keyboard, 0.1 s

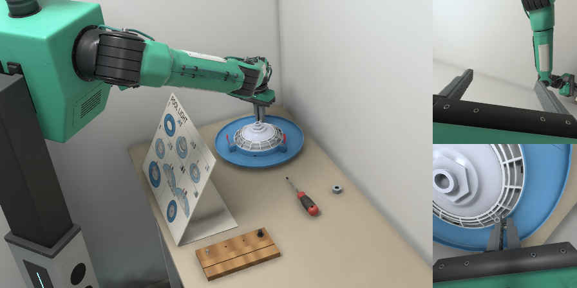R 40 1155 1771, 0 100 0, -82 0 58, 8. L -298 796 1609, 95 -27 14, 27 96 2, 110. Base. Camera 1202, -6 58 81, 99 10 0

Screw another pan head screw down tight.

R> q7 z2
